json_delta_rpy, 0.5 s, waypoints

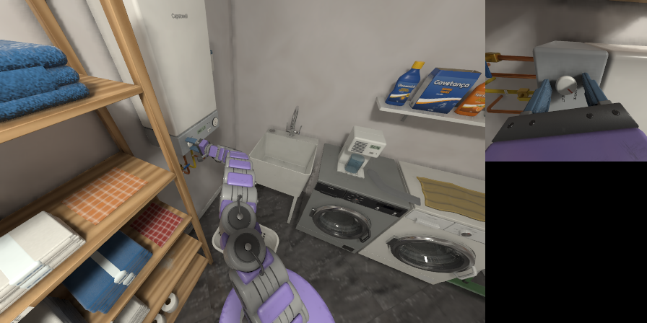R 867 -92 1260, 86 51 0, -12 20 97, 60. Base. Camera 46 92 1812, 62 -42 -66, -56 -83 0

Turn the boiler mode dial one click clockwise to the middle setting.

{"arm": {"position": {"x": -58.8, "y": -35.0, "z": 0.0}}, "base": {"forward": 0.0, "left": -0.2, "turn_left": 0.0}}
